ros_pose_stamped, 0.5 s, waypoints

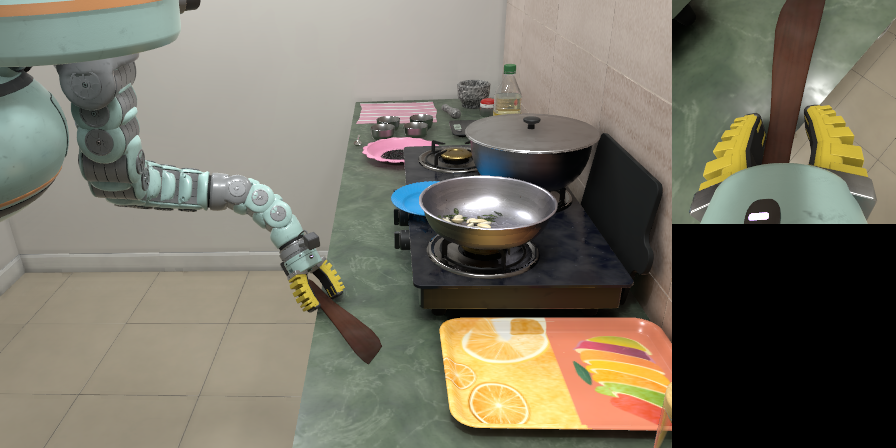R 529 -165 17, 5 -65 -76, -100 -7 -2, 43. Camera -106 -995 670, 57 70 -43, 76 -65 -5
pose: {position: {x: 0.5293, y: -0.1653, z: 0.0170}, orientation: {x: 0.682, y: -0.643, z: 0.259, w: 0.233}}
gripper: {position: 0.0425}

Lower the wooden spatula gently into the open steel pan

pose: {position: {x: 0.5213, y: -0.1660, z: 0.0160}, orientation: {x: 0.682, y: -0.642, z: 0.256, w: 0.240}}
gripper: {position: 0.0255}
